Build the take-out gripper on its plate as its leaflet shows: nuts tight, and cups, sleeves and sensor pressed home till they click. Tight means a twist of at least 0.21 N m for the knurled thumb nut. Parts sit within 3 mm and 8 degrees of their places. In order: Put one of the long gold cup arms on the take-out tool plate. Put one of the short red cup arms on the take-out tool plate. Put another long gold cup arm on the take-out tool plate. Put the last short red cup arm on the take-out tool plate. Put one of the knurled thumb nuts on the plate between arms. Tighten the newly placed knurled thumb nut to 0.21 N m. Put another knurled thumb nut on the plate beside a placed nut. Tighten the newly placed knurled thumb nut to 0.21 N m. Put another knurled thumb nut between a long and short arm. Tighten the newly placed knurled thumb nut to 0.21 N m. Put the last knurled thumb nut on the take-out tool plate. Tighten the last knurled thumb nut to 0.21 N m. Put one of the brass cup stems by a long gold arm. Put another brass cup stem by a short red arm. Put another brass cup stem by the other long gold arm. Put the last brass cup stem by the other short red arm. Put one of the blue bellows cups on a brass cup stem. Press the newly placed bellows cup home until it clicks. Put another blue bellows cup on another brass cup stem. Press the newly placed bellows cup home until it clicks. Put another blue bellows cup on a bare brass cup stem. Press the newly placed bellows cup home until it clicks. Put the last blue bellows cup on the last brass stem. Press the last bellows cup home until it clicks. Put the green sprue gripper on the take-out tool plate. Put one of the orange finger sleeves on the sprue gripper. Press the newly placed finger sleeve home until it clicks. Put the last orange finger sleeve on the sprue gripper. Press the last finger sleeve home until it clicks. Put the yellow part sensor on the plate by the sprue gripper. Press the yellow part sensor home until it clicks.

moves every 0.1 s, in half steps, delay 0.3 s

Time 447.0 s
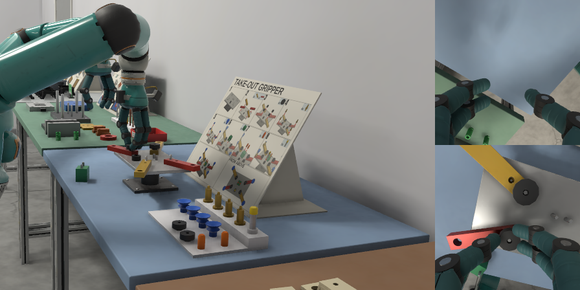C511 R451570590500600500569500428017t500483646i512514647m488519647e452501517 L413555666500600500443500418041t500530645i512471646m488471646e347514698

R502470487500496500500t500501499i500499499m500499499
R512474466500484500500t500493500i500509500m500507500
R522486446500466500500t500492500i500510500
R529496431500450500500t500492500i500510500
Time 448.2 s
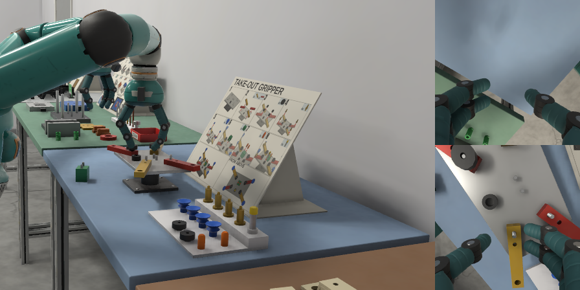C511 R461565563500600500600500501040t500471646i512528647m488528647e452505491 L413555666500600500443500418041t500530645i512471646m488471646e347514698

R521508444499434498500
R522506446499432498500
R521506449500432500500
R522508446498434501500e483510461
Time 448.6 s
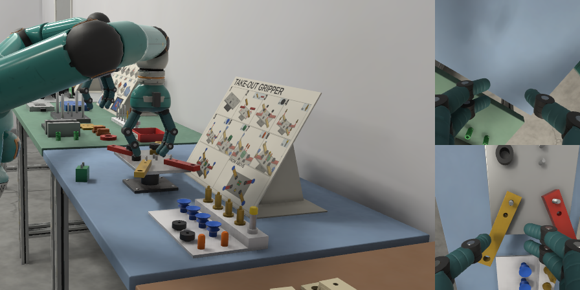C511 R466566551500600501588500547040t500471646i512528647m488528647e450509479 L413555666500600500443500418041t500530645i512471646m488471646e347514698

R522510446499434498500e478506461
R522510446499434498500
R521510444500434500500
R523508444500434500500
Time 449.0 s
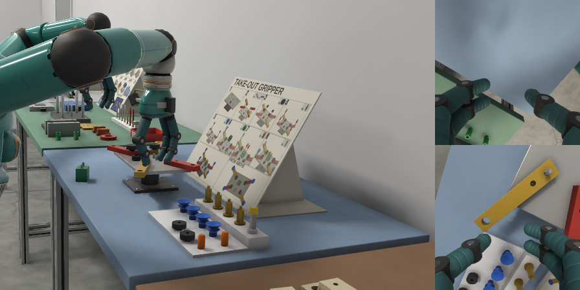C511 R471568539500600500555500583040t500471646i512528647m488528647e447513470 L413555666500600500443500418041t500530645i512471646m488471646e347514698

R523510444499432498500
R523512442499432498500
R524512439500434500500
R525514437500434500500
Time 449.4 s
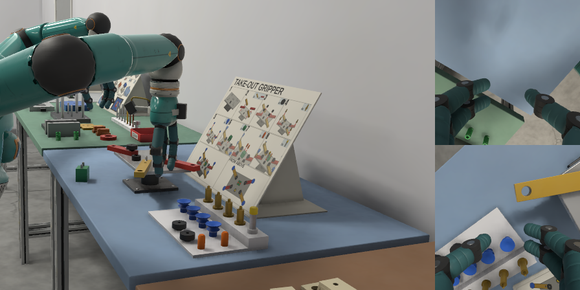C511 R475570528500600501509499600040t500471646i512528647m488528647e443516462 L413555666500600500443500418041t500530645i512471646m488471646e347514698

R526518434499434498500e474502473
R529520431499434498500
R529522431499440498500
R523526442499456498500
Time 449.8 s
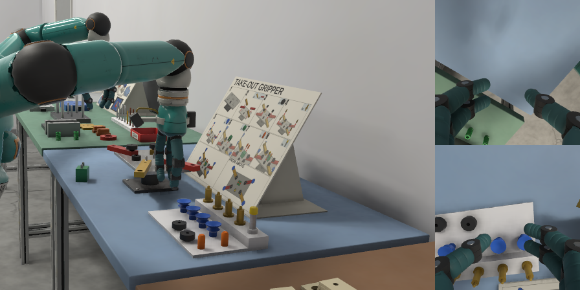C511 R481574512499600501455499590040t500471646i512528647m488528647e436518454 L413555666500600500443500418041t500530645i512471646m488471646e347514698

R516526459497474499500
R508516478498488501500
R503504495500496500500
hold
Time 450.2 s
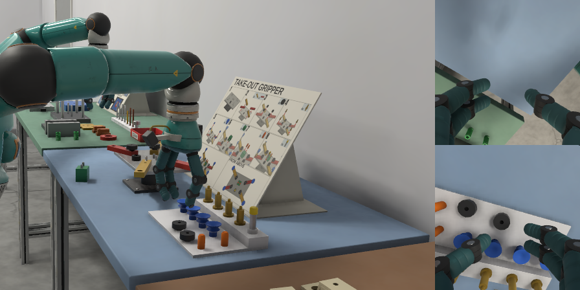C511 R486578501500600500430500571040t500471646i512528647m488528647e433519450 L413555666500600500443500418041t500530645i512471646m488471646e347514698

hold
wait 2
R498518501t500502499i500498499m500498499
R497536499t500506499i500495499m500494499
R499542498t500502500i500498500m500498500
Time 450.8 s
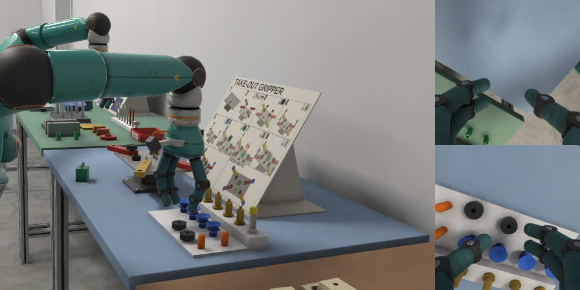C511 R487579499500600500427500569040t500471646i512528647m488528647e432520449 L413555666500600500443500418041t500530645i512471646m488471646e347514698

R500534500t500506499i500495499m500495499
R500528500t500499501i500500501m500501501
R500520500m500501500
hold
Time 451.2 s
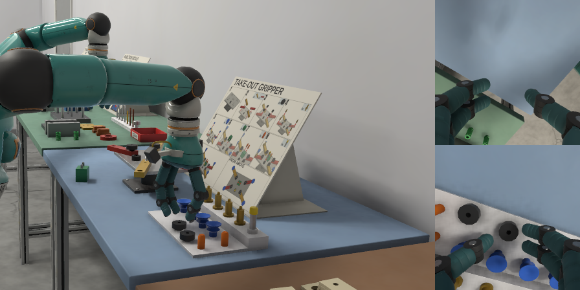C511 R486585499500600500427500569033t500475645i512525646m488524646e432521449 L413555666500600500443500418041t500530645i512471646m488471646e347514698

hold
Rt500504500i500496500m500496500
Rt500511500i500488500m500488500
Rt500511500i500489500
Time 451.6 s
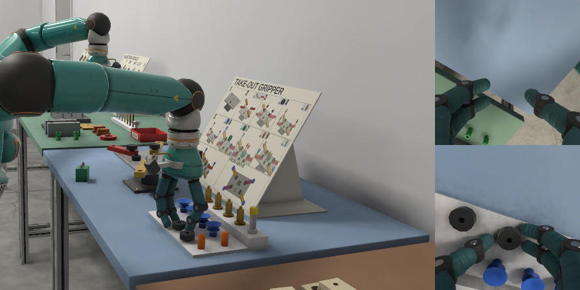C511 R486589499500600500427500569034t500474646i512525647m488525646e433522449 L413555666500600500443500418041t500530645i512471646m488471646e347514698

Rt500505498i500495499m500496499
Rt500509496i500493497m500496498
Rt500513494i500490495m500494497
Rt500512495
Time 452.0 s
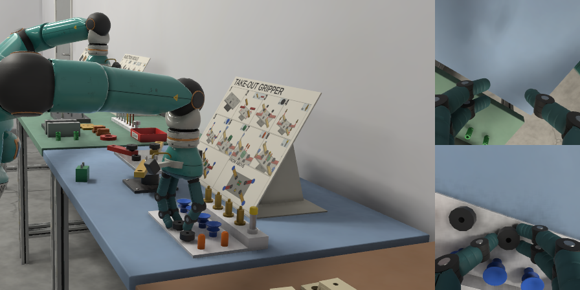C511 R486589499500600500427500569020t500481646i512518648m488517647e433522449 L413555666500600500443500418041t500530645i512471646m488471646e347514698

Rt500512495i500488496m500492497
Rt500512496
hold
hold
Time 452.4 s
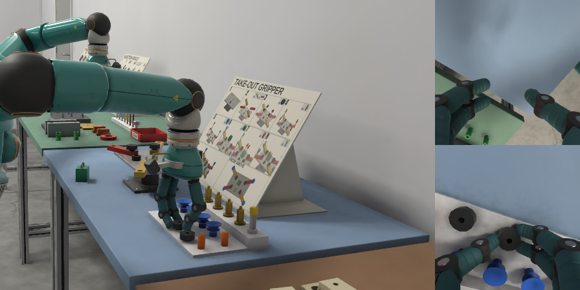C511 R486589499500600500427500569018t500483645i512518646m488517646e433522449 L413555666500600500443500418041t500530645i512471646m488471646e347514698

R499484503
R496466508500496500500
R488452527500480500500
R481448549500460500500
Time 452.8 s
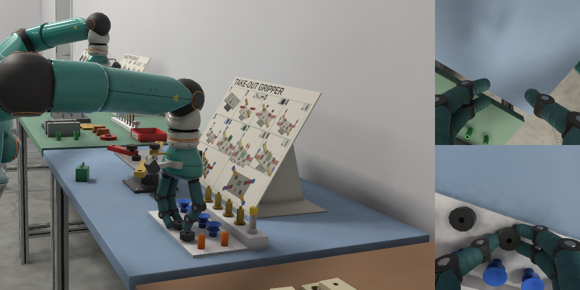C511 R486588499500600500427500569018t500483645i512518647m488516646e433522449 L413555666500600500443500418041t500530645i512471646m488471646e347514698

R476450565499444498500e520486523
R473458570500438500500e525482530
R473466570500434500500
R474470568500434500500
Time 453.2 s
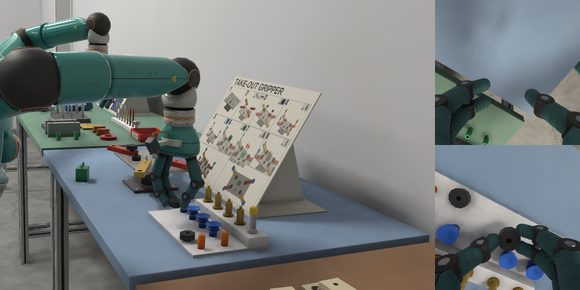C511 R483578509500600500412500548018t500483645i512518647m488516646e435520452 L413555666500600500443500418041t500530645i512471646m488471646e347514698

R476474567500434500500
R476478565500434500500
R476480565500434500500
R476482565500434500500
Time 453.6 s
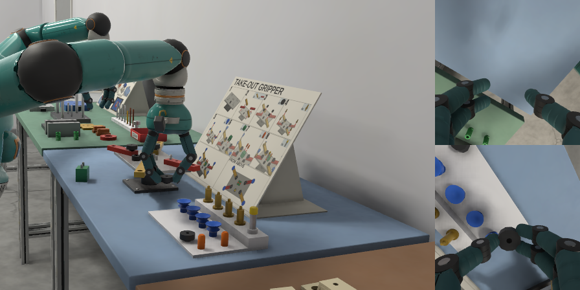C511 R478572521500600500400500507018t500483645i512518647m488516646e439518457 L413555666500600500443500418041t500530645i512471646m488471646e347514698

R474484566500434500500e528492545
R474484568500434500500e527490548
R473486570500434500500e529494556
R472486575500434500500e530494564
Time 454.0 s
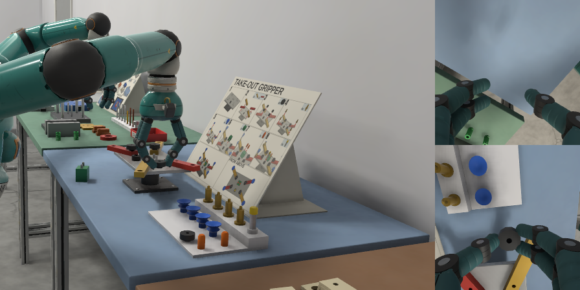C511 R472568536500600500409500458018t500483645i512518647m488516646e446517465 L413555666500600500443500418041t500530645i512471646m488471646e347514698

R470492580500438500500
R470496580500444500500
R475506563502460499500
R483512544502478499500
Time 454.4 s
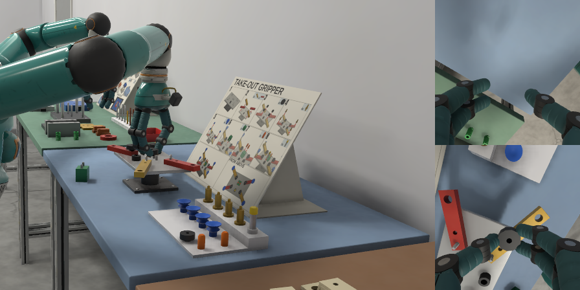C511 R466564553500600499444500417018t500483645i512518647m488516646e453515481 L413555666500600500443500418041t500530645i512471646m488471646e347514698

R492512520
R498504507
hold
Rm500493498
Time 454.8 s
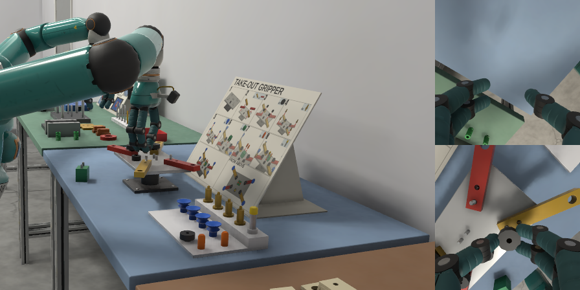C511 R462566563501600500462500408018t500483645i512518647m488516646e456517490 L413555666500600500443500418041t500530645i512471646m488471646e347514698

hold
R503504497497500499500
R505506496
R504510499497500499500
R502512499
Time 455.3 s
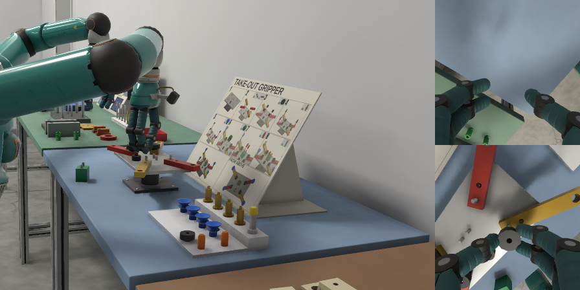C511 R462566563501600500461500408018t500483645i512518647m488516646e457517490 L413555666500600500443500418041t500530645i512471646m488471646e347514698

R500512500
R500510500
R500512500
R500512500
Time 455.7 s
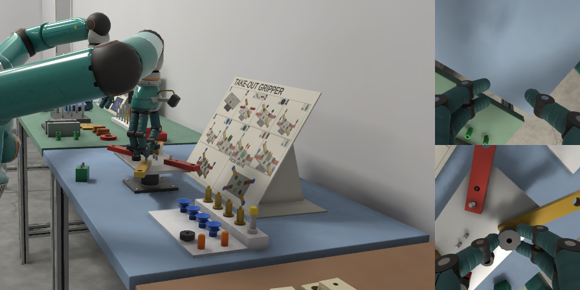C511 R463568563501600498461499408018t500483645i512518647m488516646e457517490 L413555666500600500443500418041t500530645i512471646m488471646e347514698

hold
R500500500
hold
hold
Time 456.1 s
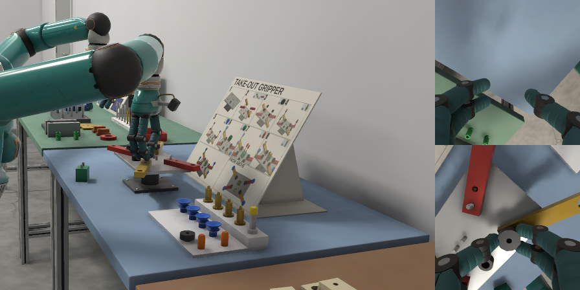C511 R463570563501600498461499408018t500483645i512518647m488516646e457519490 L413555666500600500443500418041t500530645i512471646m488471646e347514698

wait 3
R502500499503546501500t500514494i500486495m500492497
R501500497503594503500t500519491i500482493m500488496
R501500497503614501500t500520491e494488489
R501500497500614500500i500482493m500487496
R501500497500614500500e494484496
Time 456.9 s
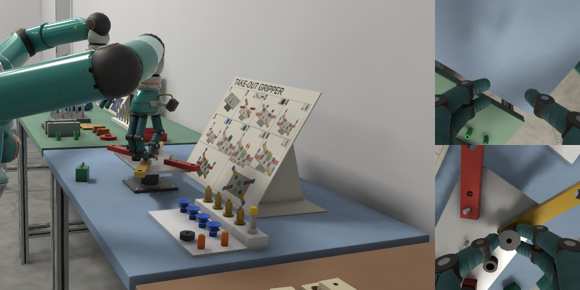C511 R463570563500600499442500419018t500483645i512518646m488516646e457519490 L413555666500600500443500418041t500530645i512471646m488471646e347514698

R501500497500616500500
R499500496500616500500e494486496
R499500496500616500500
R499500496500616500500e493482498
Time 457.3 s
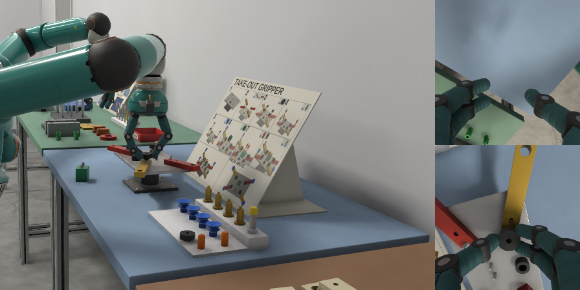C511 R463570562500600500400500500017t500483645i512517646m488516646e456515489 L413555666500600500443500418041t500530645i512471646m488471646e347514698

R499500498500616500500
R497500499500614500500
R497500499501616502500e492482496
R497500499501616502500
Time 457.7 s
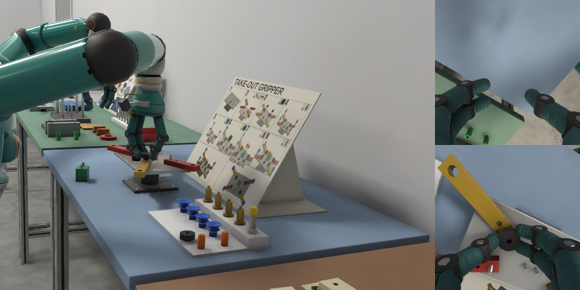C511 R463570562500600500427500568017t500483645i512517646m488516646e455513488 L413555666500600500443500418041t500530645i512471646m488471646e347514698

R497500499500616500500
R496500501500614500500e494484500
R496500501500614500500
R496500501500616500500e493482504
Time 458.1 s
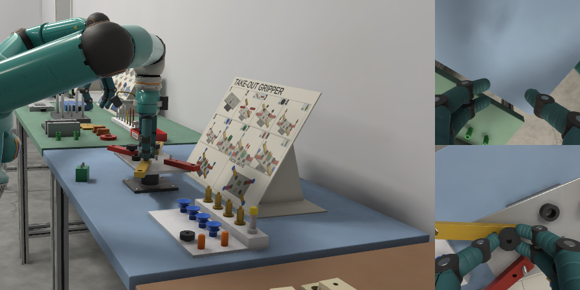C511 R463570562500600500514500599017t500483645i512517646m488516646e453509488 L413555666500600500443500418041t500530645i512471646m488471646e347514698

R498498501501616502500
R499500503501616502500e493482504
R499500503500616500500
R499498503500614500500
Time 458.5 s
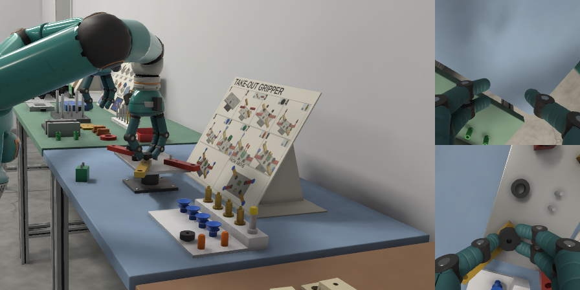C511 R462570562500600500577500564017t500483645i512517646m488516646e452506489 L413555666500600500443500418041t500530645i512471646m488471646e347514698

R499498503500614500500e492480507
R501500504500616500500
R501498504500616500500e490478508
R501498502503616501500
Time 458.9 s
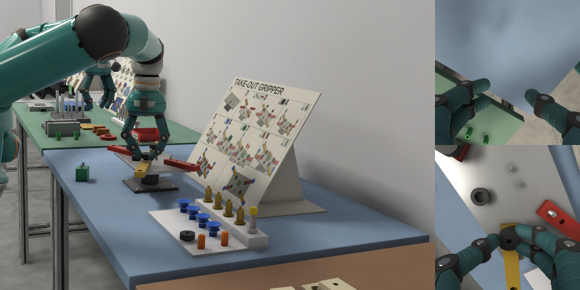C511 R462570562500600500597500474017t500483645i512517646m488516646e450502490 L413555666500600500443500418041t500530645i512471646m488471646e347514698

R503498501502608499500t500515493i500486495m500490496
R503498501500564500500t500505498i500495499m500497499
Rt500499500i500501500m500501500
Rt500498500i500502500m500502500
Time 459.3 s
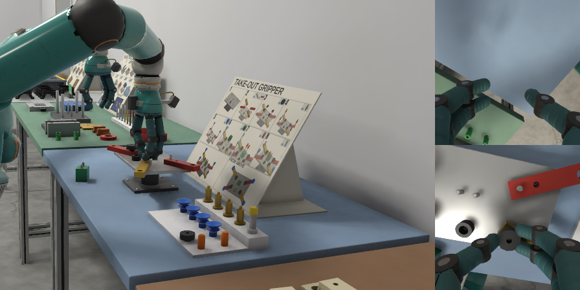C511 R462570563500600500546500411017t500483645i512517646m488516646e449498491 L413555666500600500443500418041t500530645i512471646m488471646e347514698

Rt500497500i500503500m500503500
Rt500497500i500503500m500504500
Rt500497500i500503500
hold
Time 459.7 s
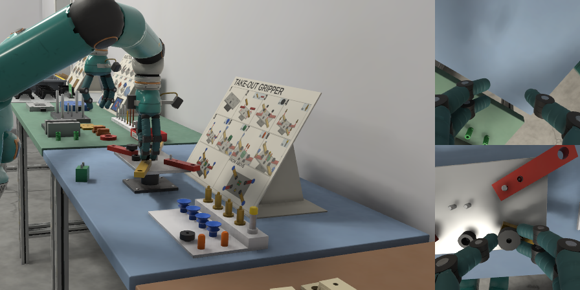C511 R462570563500600500538500407022t500480645i512520647m488518646e449498491 L413555666500600500443500418041t500530645i512471646m488471646e347514698

R500500500500492500500m500502500e498496501
R497500499500452500500t500499500e501502497
R497500499500410500500
R499502498500390500500t500499500m500501500
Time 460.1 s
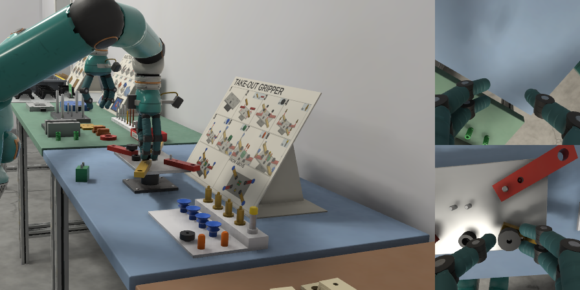C511 R463570563500600500538500408028t500477645i512523647m488521646e449498491 L413555666500600500443500418041t500530645i512471646m488471646e347514698

R499502498500386500500e506516494
R499500498500386500500
R497498499500386500500
R499500498500386500500e506516494
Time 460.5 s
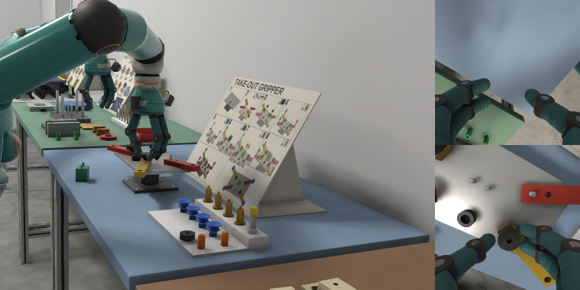C511 R462570563500600500586500449030t500476645i512523647m488523647e450500490 L413555666500600500443500418041t500530645i512471646m488471646e347514698

R501500497499388498500
R501500497499388498500
R501500497500386500500e507516496
R502502499500386500500
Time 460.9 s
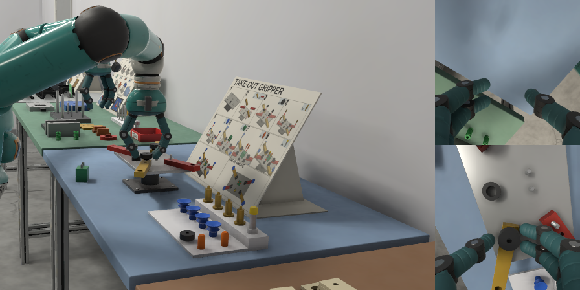C511 R462570562500600500595500530030t500476645i512523647m488523647e451504489 L413555666500600500443500418041t500530645i512471646m488471646e347514698

R502500499500386500500
R502502499500386500500e506516500
R502500499500386500500
R502500499499386498500
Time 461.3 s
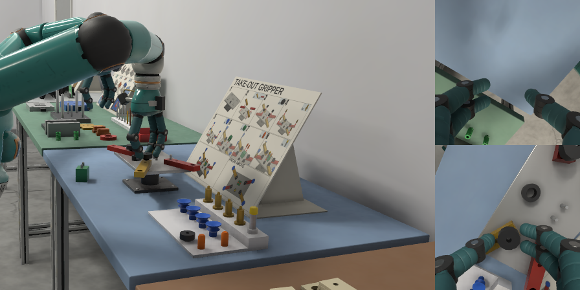C511 R462570562500600500541500591030t500476645i512523647m488523647e453507488 L413555666500600500443500418041t500530645i512471646m488471646e347514698

R501500502499386498500e504512501
R501500502500386500500
R501500502500386500500
R501500502500386500500e505512503
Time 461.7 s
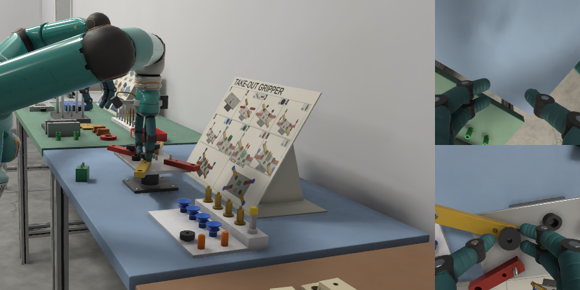C511 R463570562500600500459500591030t500476645i512523647m488523647e454511488 L413555666500600500443500418041t500530645i512471646m488471646e347514698

R501500502499386498500
R501500502499386498500
R501502502500386500500e505514503
R501500502500386500500
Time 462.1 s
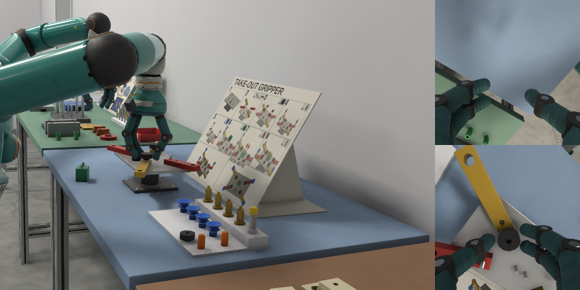C511 R463570562500600500405500531030t500476645i512523647m488523647e455514488 L413555666500600500443500418041t500530645i512471646m488471646e347514698

R499500503500386500500t500504500i500495500m500496500
R498500501500386500500t500510500i500494500m500490500e504514501
R498500501502394499500t500505500m500495500
R498500501501436497500t500499500i500494500m500495500
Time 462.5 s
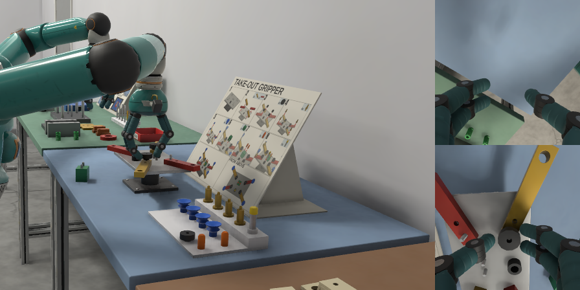C511 R463570563500600500414500450030t500476645i512523647m488523647e456517489 L413555666500600500443500418041t500530645i512471646m488471646e347514698

R500500500500488500500t500505498i500496498m500496498
R500500500500548500500t500514495i500490497m500491497e497490497
R502500499500594500500t500522491i500486494m500486494
R502500499500612500500t500523490i500484494m500484494e495484497
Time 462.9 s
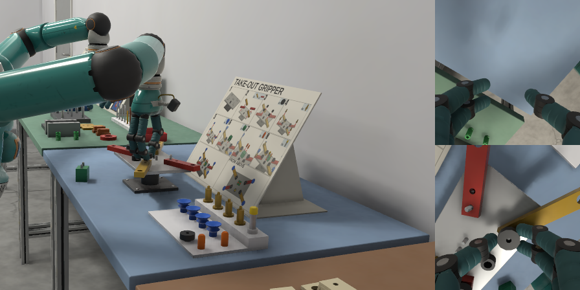C511 R463570563500600500457500410022t500479646i512518647m488517647e457520489 L413555666500600500443500418041t500530645i512471646m488471646e347514698

R501500497501616502500
R501500497501618502500m500484494e493480498
R499498498498616501500
R499498498500616500500
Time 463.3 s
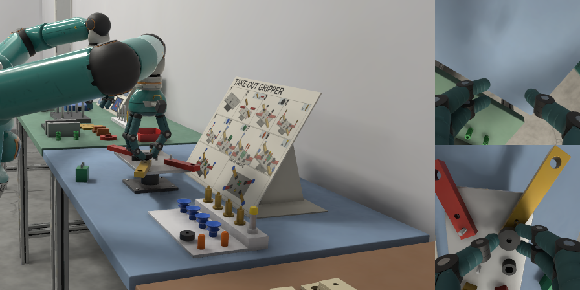C511 R463570563500600500410500456018t500482645i512517647m488517646e456517489 L413556666500600500443500418041t500530645i512471646m488471646e347514698

R499500498500616500500
R497498497501618502500e493482498
R497498499501616502500
R497498499500618500500
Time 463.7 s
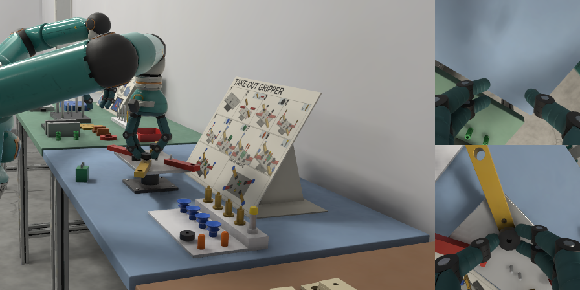C511 R463570562500600500408500539018t500482645i512517647m488517646e455514489 L413555666500600500443500418041t500530645i512471646m488471646e347514698

R497498499500618500500e494484500
R497498499500616500500
R498498501501616502500e492480501
R496498501501616502500
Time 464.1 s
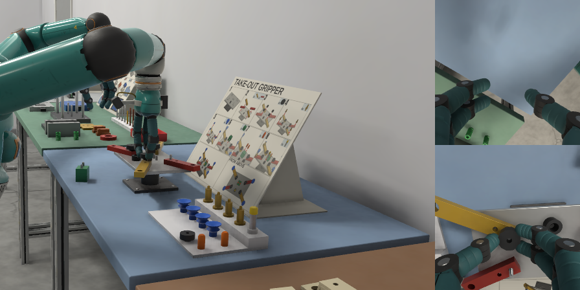C511 R463570562500600500470500595018t500482645i512517647m488517646e454511488 L413555666500600500443500418041t500530645i512471646m488471646e347514698

R496498501500616500500
R499498503500616500500e493482504
R499498503500618500500
R499498503500618500500
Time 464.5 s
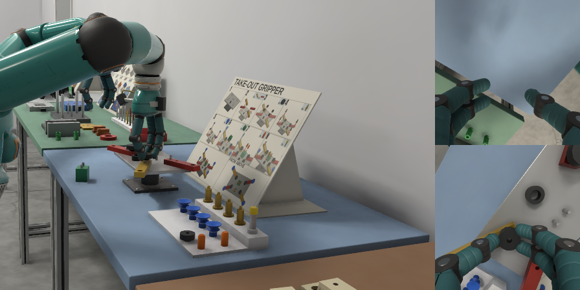C511 R462570562500600500561500579018t500482645i512517647m488517646e452507489 L413555666500600500443500418041t500530645i512471646m488471646e347514698

R499498503500616500500e491478505
R501498502500616500500
R501498504500616500500
R501498504502618499500e491482505
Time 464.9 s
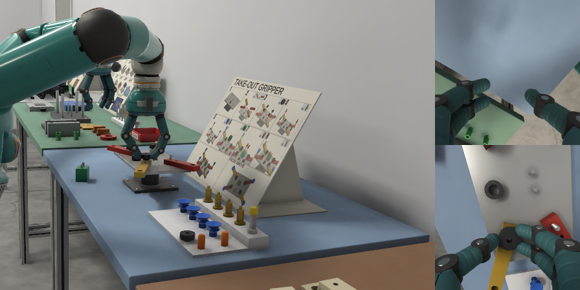C511 R462570562500600500599500515018t500482645i512517647m488517646e451504489 L413555666500600500443500418041t500530645i512471646m488471646e347514698

R501498502502618499500
R503498501500618500500e489478506
R503498501501608502500t500516493i500487495m500487495
R503498501500566500500t500506498i500496499m500496499
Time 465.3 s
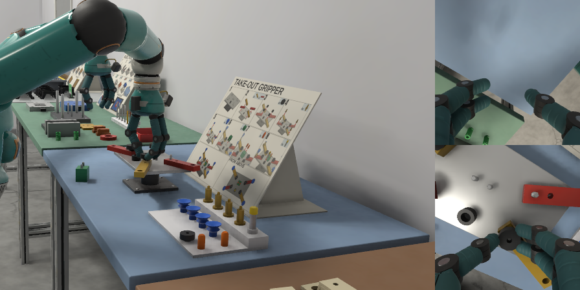C511 R462570563500600500569500427018t500482645i512517647m488517646e449499491 L413555666500600500443500418041t500530645i512471646m488471646e347514698

R502496499500520500500t500499500i500501500m500501500
Rt500498500i500502500m500502500
R500498500t500497500i500503500m500503500
Rt500497500i500504500m500504500
